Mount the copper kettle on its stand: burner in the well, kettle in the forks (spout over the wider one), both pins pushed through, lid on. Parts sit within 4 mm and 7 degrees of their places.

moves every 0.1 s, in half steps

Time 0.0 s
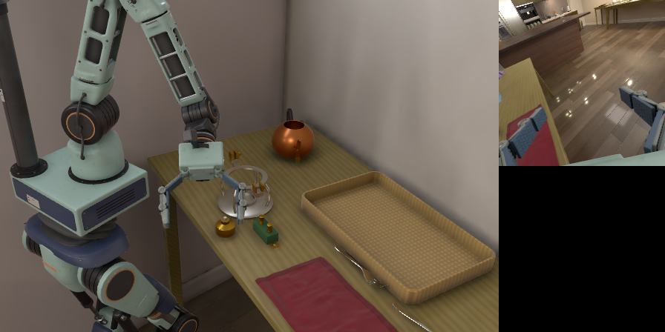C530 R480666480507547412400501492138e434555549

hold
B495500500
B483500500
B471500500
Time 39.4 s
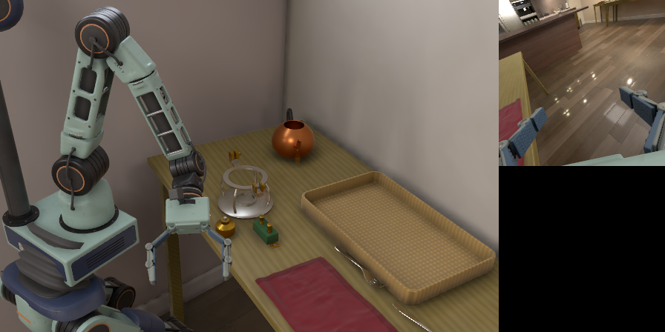C530 R472695470507547412400501492138e426585539

hold
hold
R500498500
R500488500e502486500
R500472500e504470501
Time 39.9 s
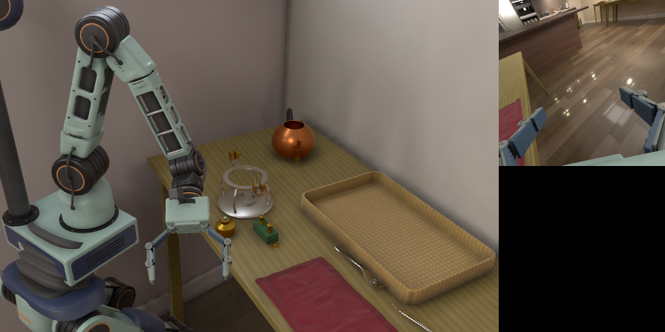C530 R472694470507547412400501492138e426583539

R500460500e500460500
R500452500e489456502
R500450500e489456502
R500456500e498458502
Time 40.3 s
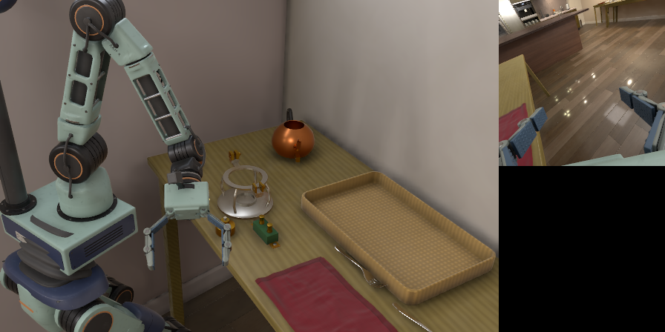C530 R472684470507547412400501492138e425574539

R500458500e500458500
R500460500e502460498
R500460500e502460498
R500460500e504460501
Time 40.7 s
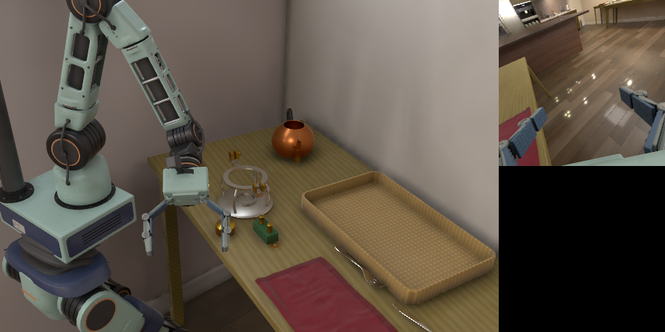C530 R472675470507547412400501492138e424565539

R500460500e502460500
R500462500e502460500
R500466500e509462498
R500480500e517472495
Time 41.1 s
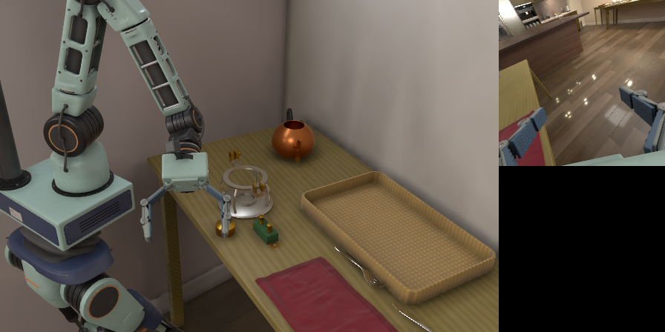C530 R472666470507547412400501492138e425556539

hold
hold
hold
hold
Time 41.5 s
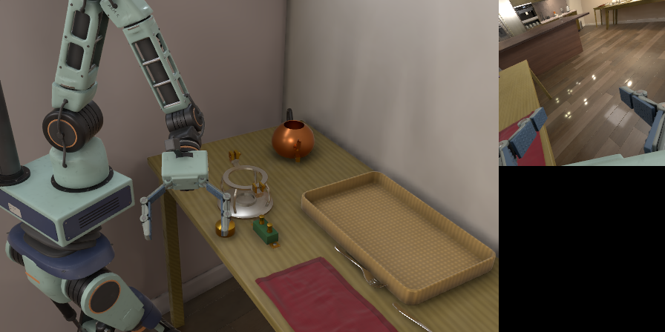C530 R472665470507547412400501492138e427555539

hold
R500502500
R500512500e500512500
R500528500e498528502
R500540500e500540500
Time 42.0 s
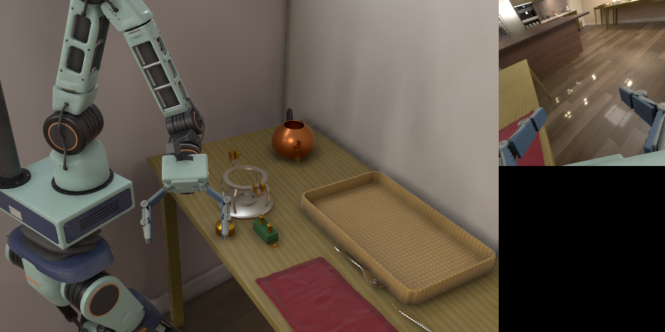C530 R472669470507547412400501492138e427558539

R500548500e509544498
R500548500e509542498
R500546500e504542499
R500540500e498540500
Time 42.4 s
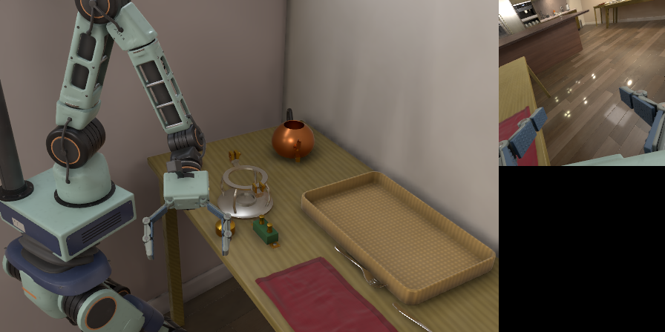C530 R472679470507547412400501492138e429567538

R500538500e496540501
R500538500e498540502
R500538500e498538500
R500540500e500540500
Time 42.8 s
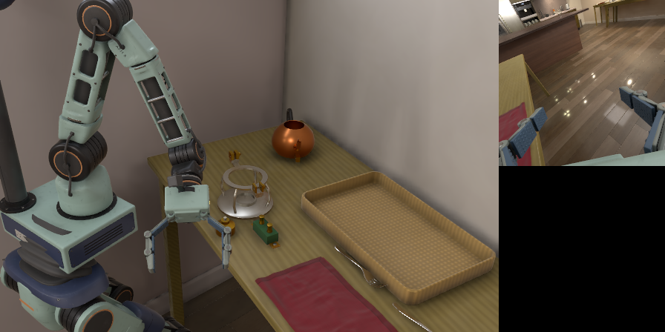C530 R472687470507547412400501492138e429576538

R500540500e498540502
R500534500e489538502
R500522500e483530503
hold
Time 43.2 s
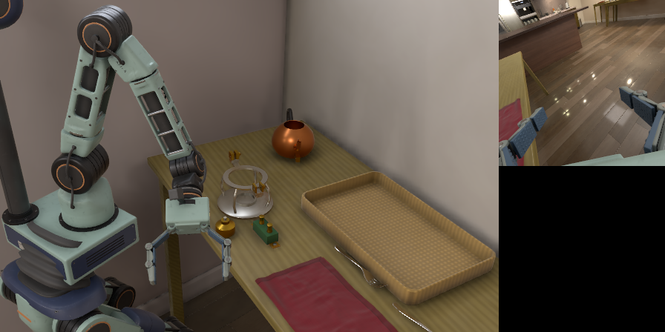C530 R472695470507547412400501492138e427585539

hold
hold
hold
hold
R500500500
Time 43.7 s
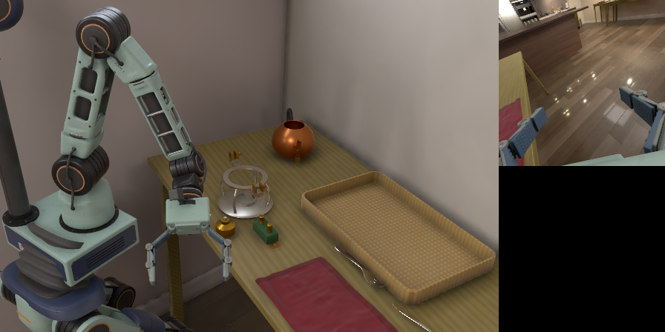C530 R472695470507547412400501492138e427585539

R500492500e500492500
R500478500e500478500
R500464500e498464500
R500452500e491456502
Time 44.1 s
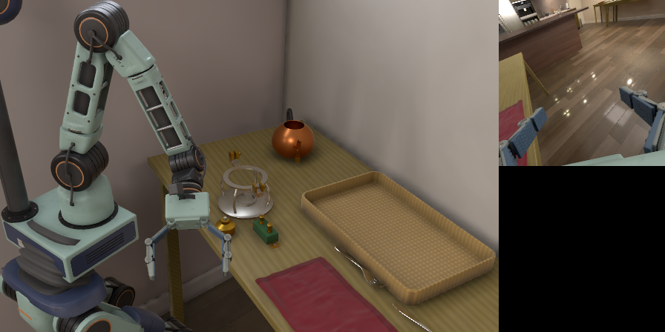C530 R472691470507547412400501492138e426580539

R500450500e489454502
R500456500e496458501
R500462500e502460500
R500462500e504460501
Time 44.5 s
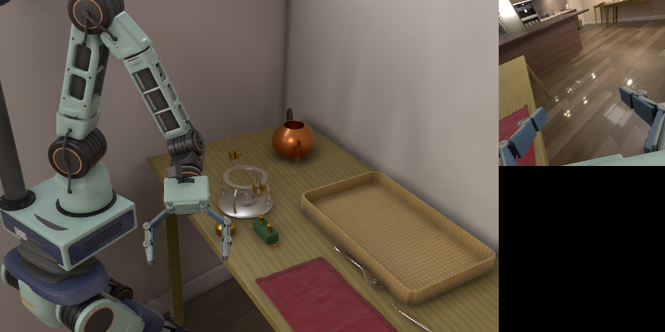C530 R472681470507547412400501492138e424571539

R500460500e502460500
R500460500e500460500
R500460500e500460498
R500464500e502462498
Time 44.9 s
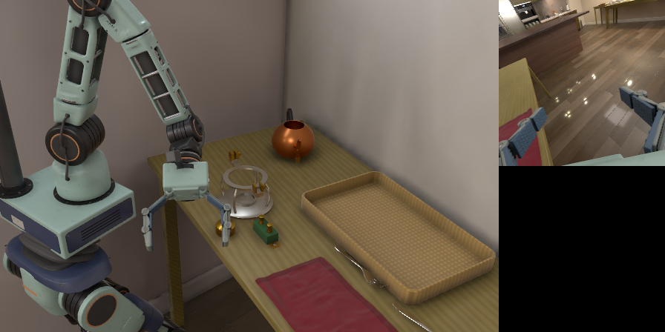C530 R472671470507547412400501492138e425562539

R500464500e504462499
R500470500e513464498
R500484500e515476497
hold
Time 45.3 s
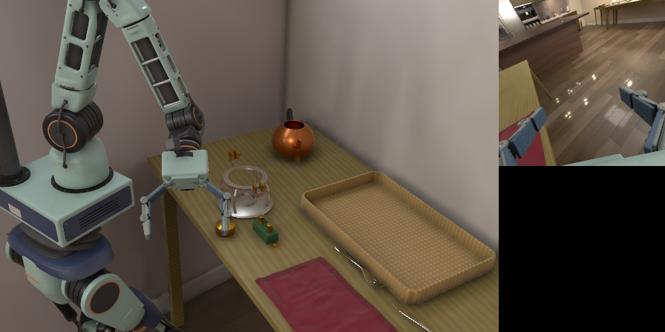C530 R472665470507547412400501492138e427554539

hold
hold
hold
hold
R500504500
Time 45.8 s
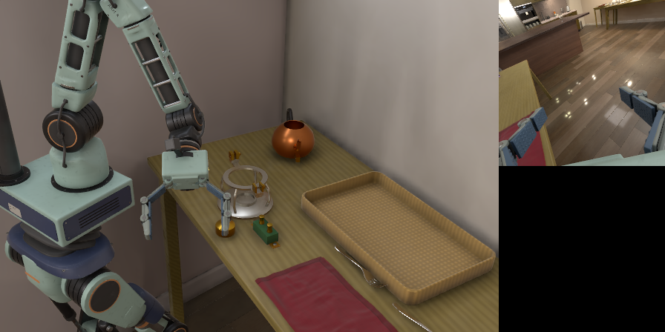C530 R472665470507547412400501492138e427555539

R500514500e500514500
R500528500e496530501
R500542500e500542500
R500550500e511546498
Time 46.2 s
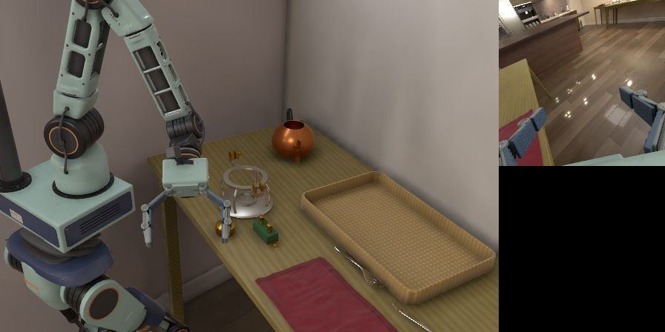C530 R472671470507547412400501492138e427560539

R500550500e509546498
R500544500e502542500
R498540500e498540502
R500538500e496540501
